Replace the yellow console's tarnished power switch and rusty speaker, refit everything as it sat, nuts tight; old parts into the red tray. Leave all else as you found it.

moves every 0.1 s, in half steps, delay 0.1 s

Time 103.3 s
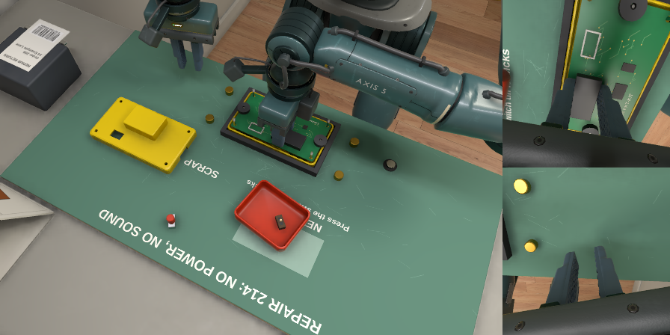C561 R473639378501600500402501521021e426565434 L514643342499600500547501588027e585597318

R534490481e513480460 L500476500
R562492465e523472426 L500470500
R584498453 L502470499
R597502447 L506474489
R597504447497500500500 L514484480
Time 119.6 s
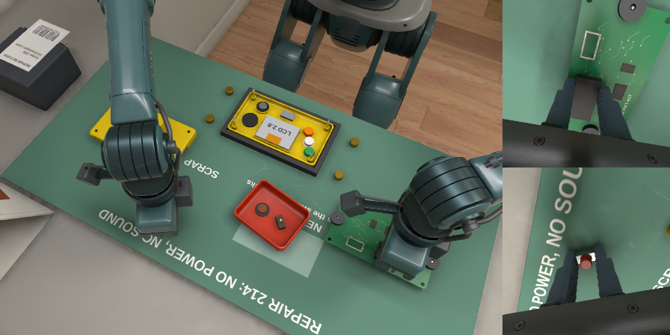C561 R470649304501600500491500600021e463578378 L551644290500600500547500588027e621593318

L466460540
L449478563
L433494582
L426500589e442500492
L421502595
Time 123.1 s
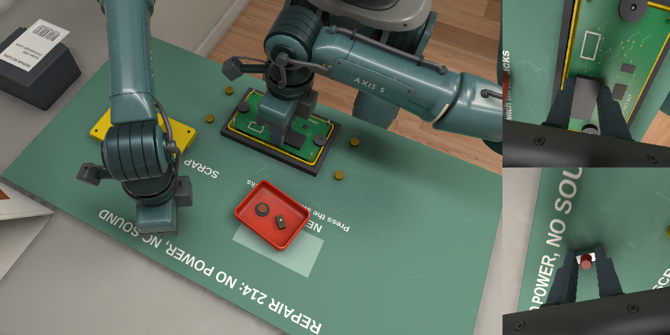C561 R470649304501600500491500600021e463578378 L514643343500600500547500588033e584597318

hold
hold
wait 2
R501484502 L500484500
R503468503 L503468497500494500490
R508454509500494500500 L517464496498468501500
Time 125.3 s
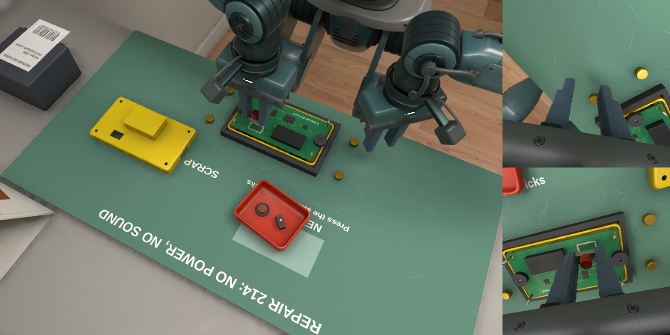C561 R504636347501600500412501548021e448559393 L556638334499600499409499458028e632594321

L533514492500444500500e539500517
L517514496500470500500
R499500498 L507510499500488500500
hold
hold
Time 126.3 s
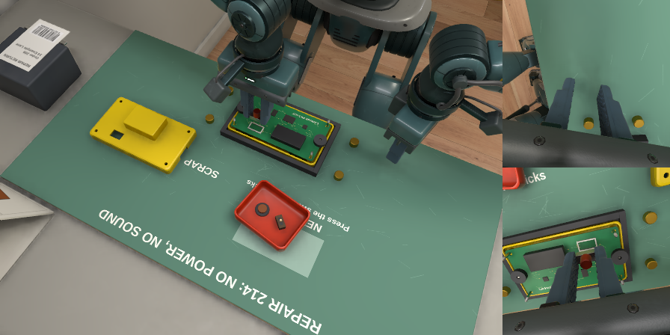C561 R504636347501600500412501547021e448559393 L562641332499600499431499428028e637594324

R498530501
R498530501
R498524501500502500500
R498518501
R500514500
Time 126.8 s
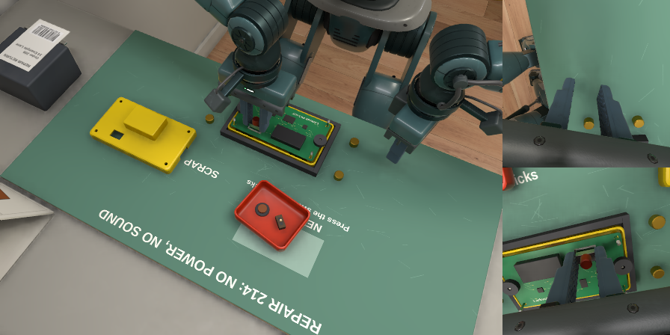C561 R504643347501600500412501548021e448562392 L562641332499600499431499428028e637594324

R500512500
R500514500
R500518500
R500522500
R500522500
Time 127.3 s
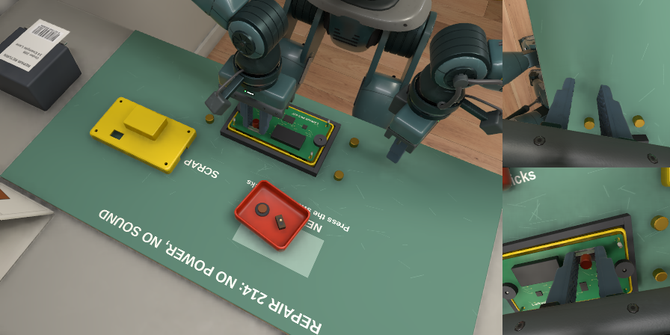C561 R504644347501600499412501548021e448563392 L563641333499600499431499428028e637594324

hold
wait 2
R500512500
R500508500
R500504500
R500500500502500499510
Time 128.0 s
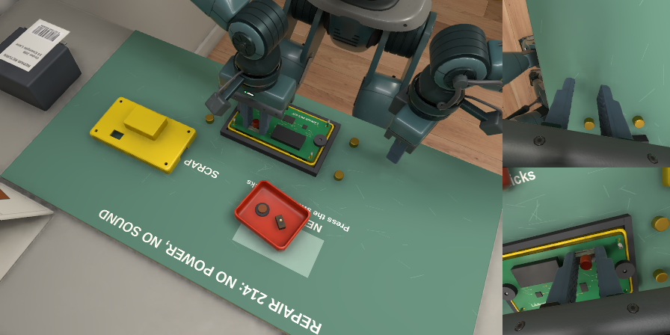C561 R504644347501600500412501548021e448563392 L563641333499600499431499428028e637595324

R500500500502500499507
hold
hold
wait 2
R500482500
R497466500500502500540
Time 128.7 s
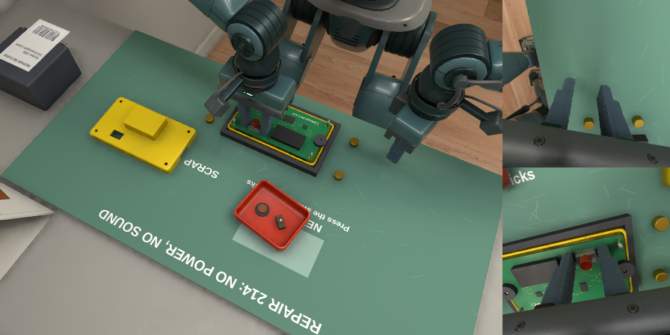C561 R504644347502600500412501548028e448563392 L562641332499600499431499428028e637594324

R477462501500520500540
R452472500500542500540e479478531
R422486499500568500540e469486543
R402500500501586502540e462494551
R389506501501596502540e462500554
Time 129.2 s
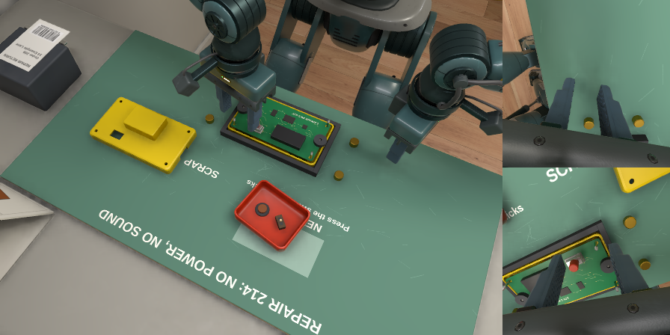C561 R491637347501600500437501578061e441559402 L563641332499600499431499428028e637594324

R387506501500600500540e465500554
R391506500500596500536
R399508500500590500500
R413506501501576502500
R429504501501562502500
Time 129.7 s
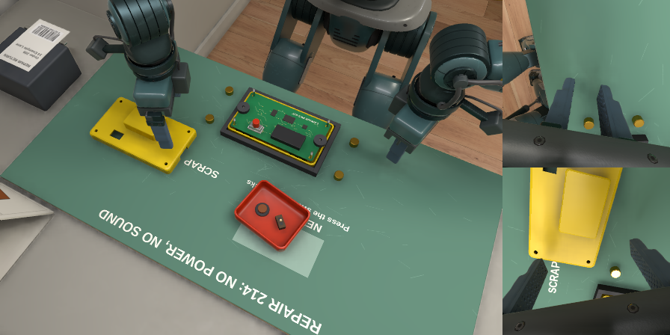C561 R462639347502600500520500598106e433560414 L562641332499600499431499428028e637594324

R455502500500542500500
R473502500500524500500
R487502501500510500500
hold
hold
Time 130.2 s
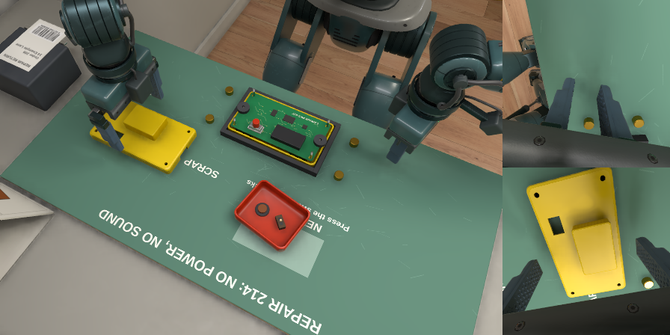C561 R453639347502600500547499588110e432561416 L562641332499600499431499428028e637594324

hold
hold
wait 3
R502512499
R502524496
R500530497
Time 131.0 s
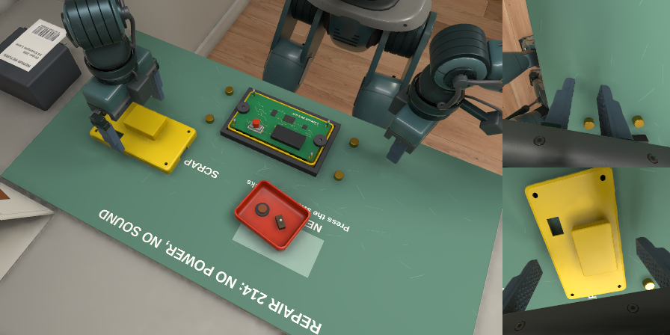C561 R453642346502600500546499589110e432562415 L562641332499600499431499428028e637594324

R500526497e504504489
R500524500
R500518497498500501500
R500516500
R500512500
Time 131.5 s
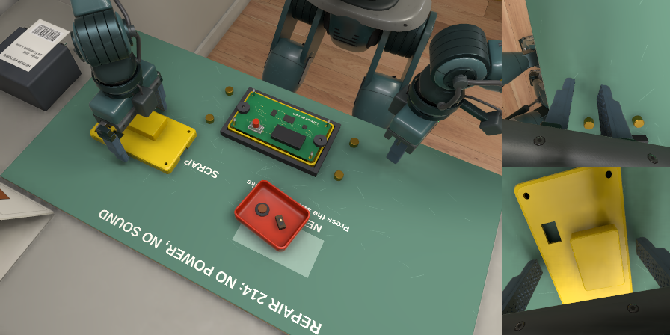C561 R453647346501600500546500589110e432564413 L562641332499600499431499428028e637594324

R500508500
hold
hold
R500500500500500500481
hold
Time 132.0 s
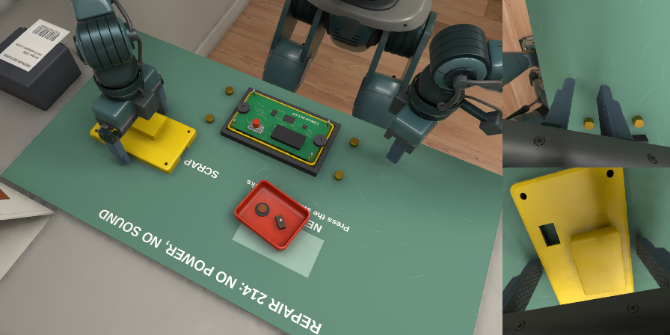C561 R453648346501600500546500589110e432564413 L562641332499600499431499428028e637594324

hold
hold
R500500500500500500492
hold
hold
R500500500500500500504
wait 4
R500484500
R500468500
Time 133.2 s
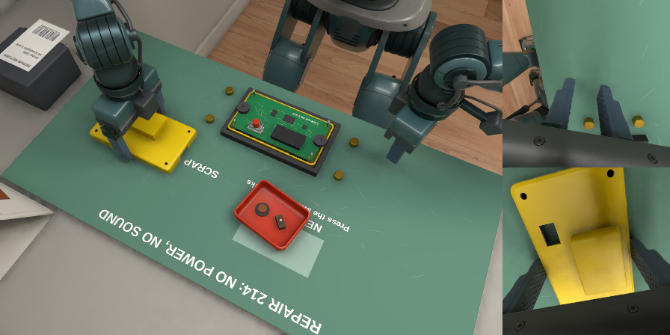C561 R453649346501600500546500589095e432564413 L562641332499600499431499428028e637594324

R507452499
R520446499
R546454497
R570470495
R593488494500502500500e528476462
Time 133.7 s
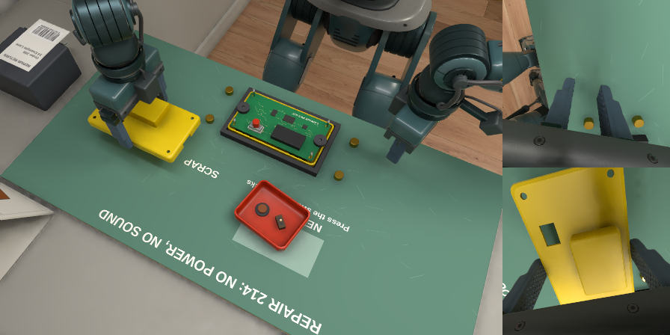C561 R458637346501600500546500589095e433560414 L562641332499600499431499428028e637594324

R608498493
R614502494
R614500494
R605500493
R594500495500502500500
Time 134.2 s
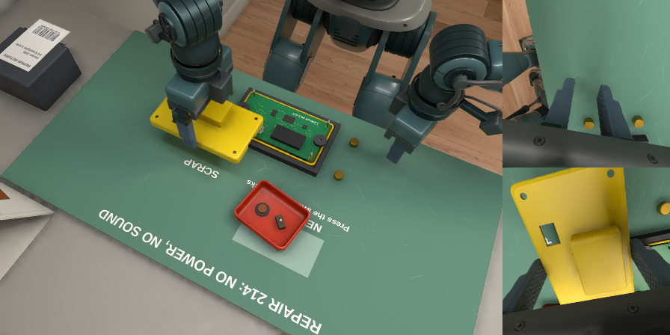C561 R486636344501600500547500588095e443555401 L562641332499600499431499428028e637594324

R578502495e544490459
R561502497e536492468
R540500497e524496479
R524498497
R511498498
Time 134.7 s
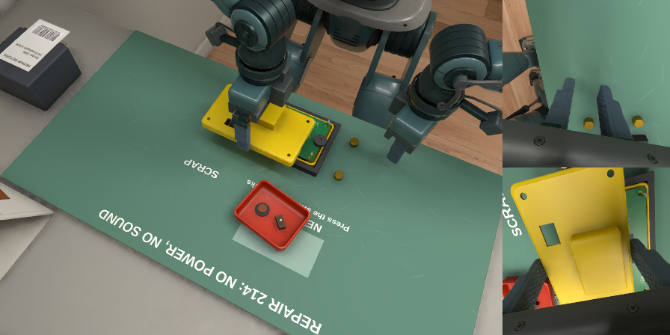C561 R505637344500600500548499588095e453553391 L562641332499600499431499428028e637594324

hold
R500500500
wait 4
R498500501
hold
hold
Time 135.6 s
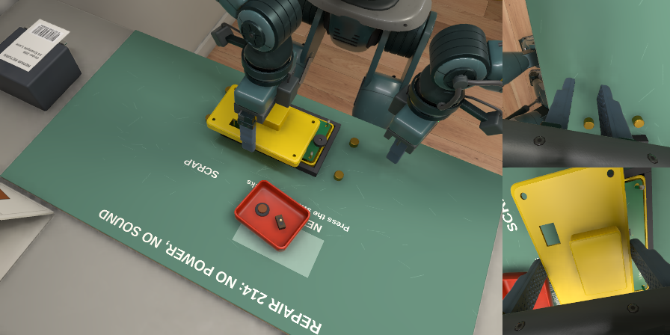C561 R507637343501600500548499588095e454553390 L562641332499600499431499428028e637594324

R499498498
hold
R507500505
R519504513
R530506519
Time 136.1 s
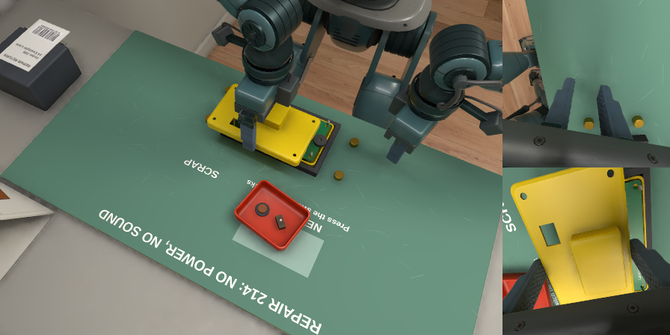C561 R508637345501600500548499588095e455553390 L562641332499600499431499428028e637594324

R534508524
R530512522
R520516514
R511518506
R503518503
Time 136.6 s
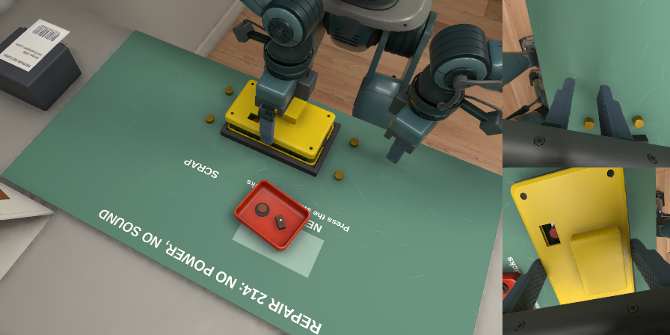C561 R515641349501600500548499588095e458553387 L562641332499600499431499428028e637594324

R501516502
R500512500499500498500
R500512500
hold
R498500501
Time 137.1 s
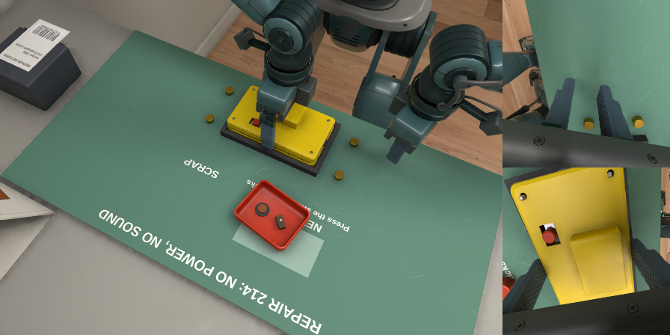C561 R515644349501600500548500588095e458555386 L563641332499600499431499428028e637594324

R498500501
hold
R498502501
R498506501
R498508501500500500500
R498510501
R498512501500500500515
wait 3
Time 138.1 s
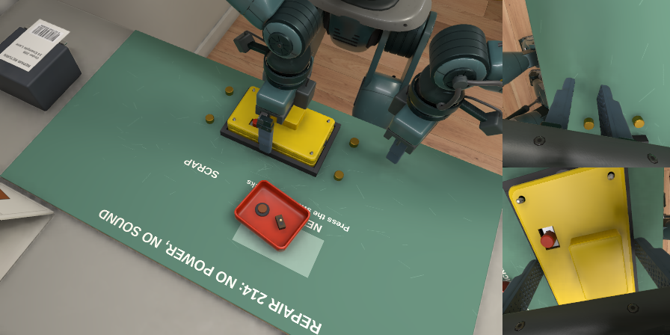C561 R515645349501600500548499588110e458556386 L562642332499600499431499428028e637594324

hold
hold
R500484500 L487500506500514500500
R500466500500498500500 L472500514500528500500
R496452501500490500500e495472518 L454500524500546500500
R486452502500478500460 L446500529500558500500
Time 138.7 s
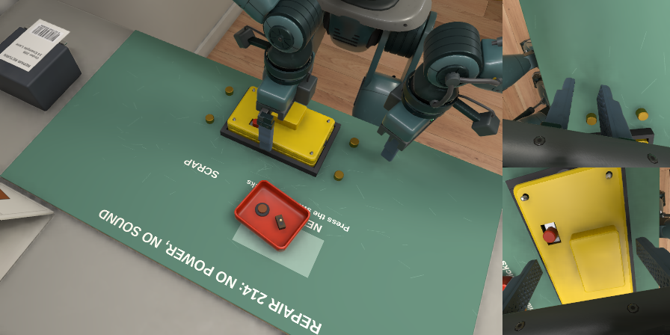C561 R515641349501600500546500589110e457553388 L558641334499600499421499438028e631596321

R470466505500448500460 L446500529500556500500
R454486508501420502460 L454500524500548500500
R447500512501408502460 L468500518500534500500
R445504510500404500460 L479500510500522500500
R445504510500404500460e459518536 L491500505
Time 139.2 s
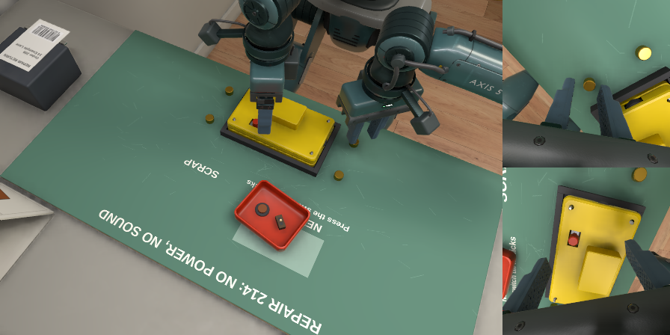C561 R504635351501600500486500599078e446556396 L547641341500600499403499477028e617597318

R445504510501404502460e465512536
R448504511501404502464
R447504512501404502500 L500500500
R445504510500404500500
R450508509500408500500
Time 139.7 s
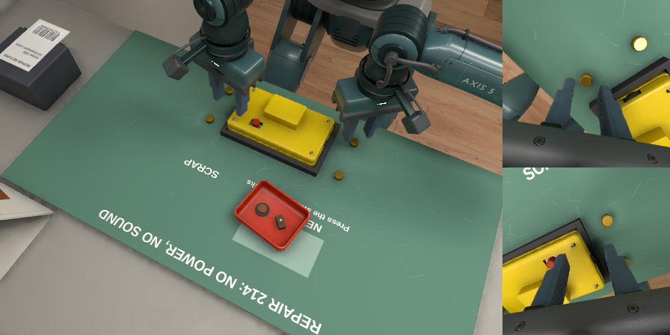C561 R491636354501600500419501558037e439559404 L546641341499600499402499479028e617597318

R461520507501430502500e481514524
R476532505501456502500
R489532502500480500500
R497524500500494500500
R500510500
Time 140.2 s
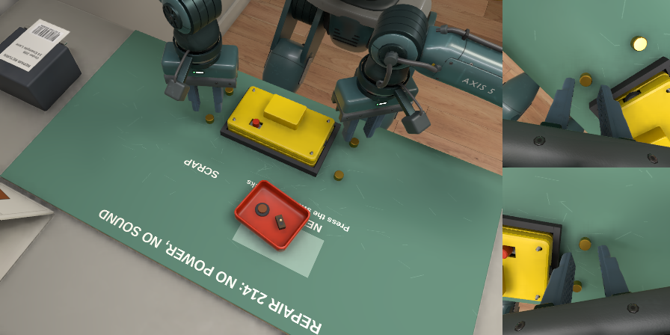C561 R482641355501600500400501508028e434565410 L546641341499600500402499479028e617597318

hold
hold
R500500500
R500502500 L500502500
R500510497 L500510500
R502520496 L502520499
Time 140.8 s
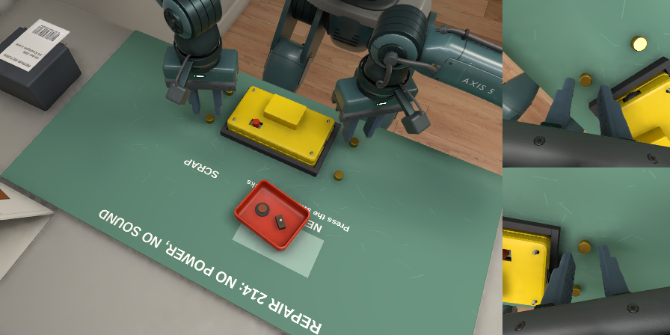C561 R482643355501600500400501507028e434565409 L546642341499600499402499479028e617597318

R502522496 L502524499
R500520497 L502522499
R500518500 L500518500
R500514500 L500514500
R500508500 L500508500
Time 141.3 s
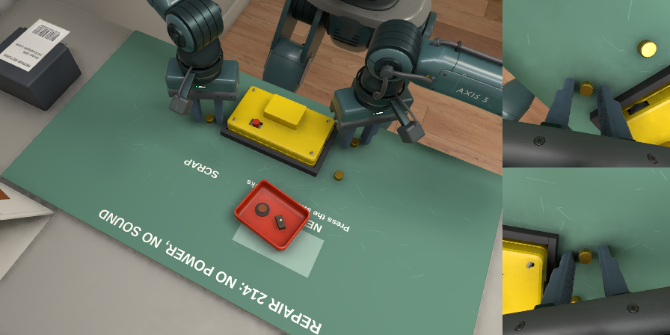C561 R482649355501600500400501507028e434568407 L546648341500600500402499479028e618600318

hold
hold
R500500500500500500472 L500500500500502500472
hold
hold
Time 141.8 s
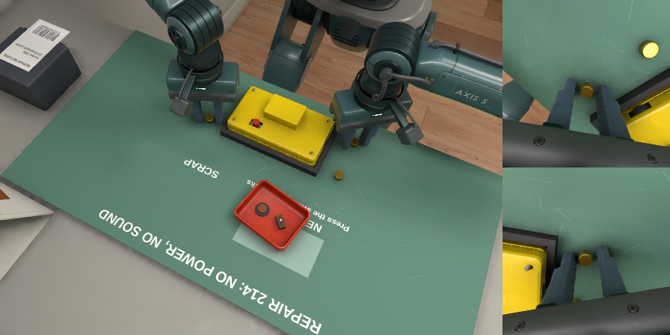C561 R482649355501600500400501507017e434569407 L546648341500600500402499480017e618601318

hold
hold
hold
R500486500 L500484500
R500468500 L500468500
R500452500 L498454501
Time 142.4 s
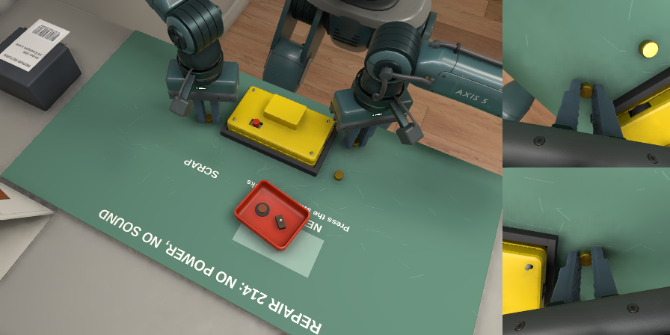C561 R482647355501600500400501507014e434567408 L546646341499600499402499480015e617599318

R504448499500496500500 L497448503500494500500e491470492
R519454491500470500500 L479452510500470500500e470472489
R538464483500442500500 L462466520500446500500
R544478477500430500500e527492461 L454480524500434500500
R544488477500430500500e525494462 L454488524500434500500e445486492
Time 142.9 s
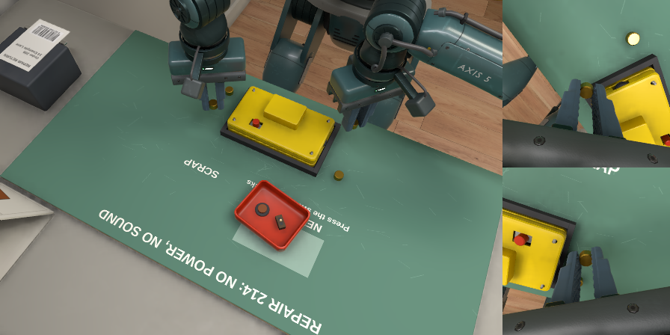C561 R488635352501600500402501479014e437563405 L541634344500600499411499455015e607594316

R535494483500446500500 L466494519500450500500e461476494
R523498490500466500500 L478496511500468500500e476482497
R510498496499484498500 L490498504501484502500e492492499
hold
R500500500500500500500
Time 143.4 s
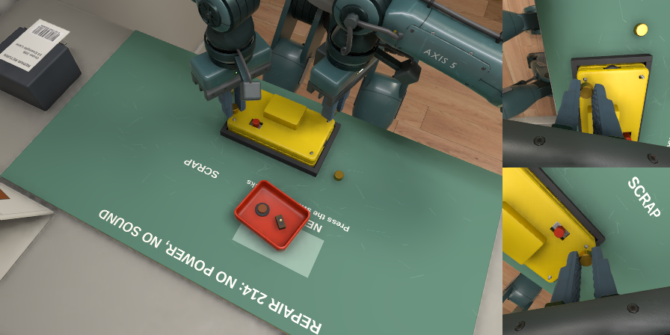C561 R494634349501600500416501446014e440563400 L534633347499600500431500428015e601590315

hold
R500502500500498500500 L500502500
R499514498500494500500 L501512502498498501500
R499524498500488500500 L501524502
R500524500500490500500 L500524500500498500500
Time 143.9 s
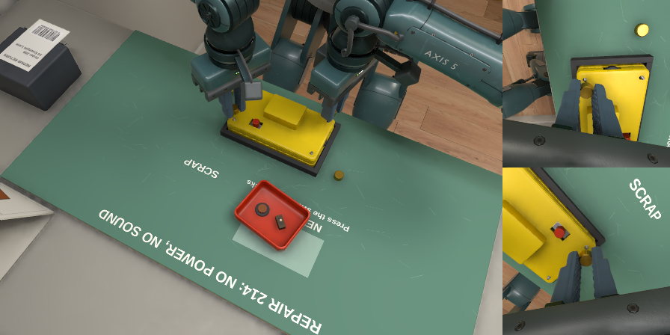C561 R494636349501600500418501443014e440564400 L534635348499600499432499427015e602592315

R500518500500494500500 L500518500
R500514500 L498514501
R500512500500498500500 L500512500
R500508500 L500508500
hold
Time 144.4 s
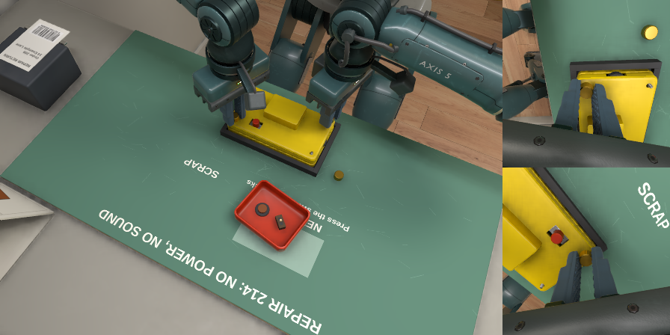C561 R494640349501600500421501439014e440566399 L534639348499600500432499427015e602594316

hold
R500502500500550500500 L500502500499548498500
R500502500500600500500e506488498 L500502500499598498500
R500502500500618500500 L500502500500618500500
R500502500502622499500 L500502500500622500500
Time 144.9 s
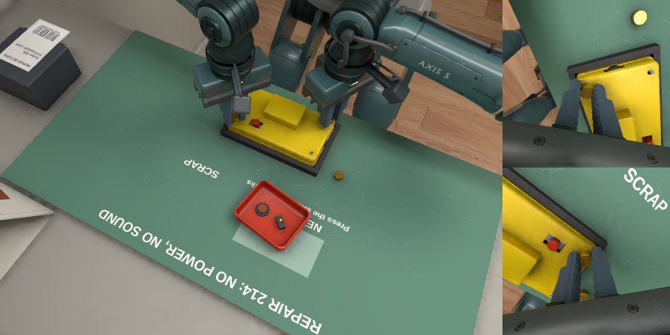C561 R494640349501600500402501481014e441564399 L534639348499600499407499464015e602593315

R500502500502622499500e506486498 L500502500500622500500
R500502500500622500500 L500502500500622500500
R500502500500622500500 L500502500499622498500
R500502500500620500500e506486498 L500502500499622498500e497488497
R502502499500620500500 L500502500500622500500
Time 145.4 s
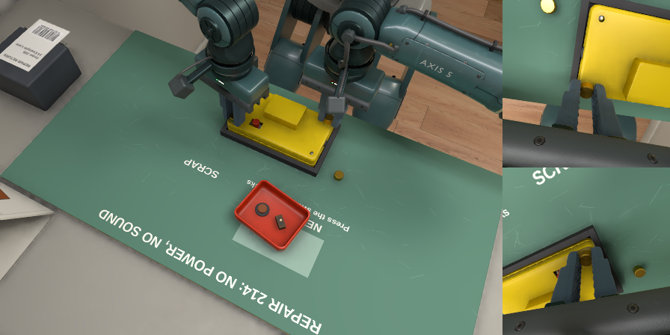C561 R494640349501600500440500580014e442561399 L534639348499600499427500568015e602591315

R502502499500622500500 L500502500500622500500
R502502499500620500500e509482498 L500502500499620498500
R502502499500620500500 L500502500499620498500
R502502499500620500500 L500502500499620498500
R502502499500620500500e511480498 L500502500499620498500
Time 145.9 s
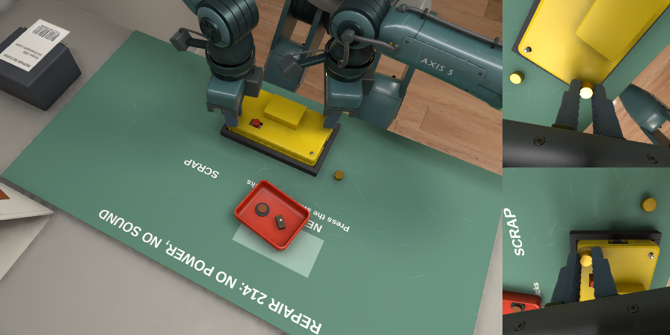C561 R494640349501600501547499588014e444557398 L534639348499600499531501595015e602589315

R502502499500620500500 L500502500499620498500
R502500499500620500500 L500502500500620500500e502488499
R502500499500620500500 L500502500500620500500
R502500499498620501500e516476497 L500502500500622500500
R502500499500620500500 L500502500500620500500
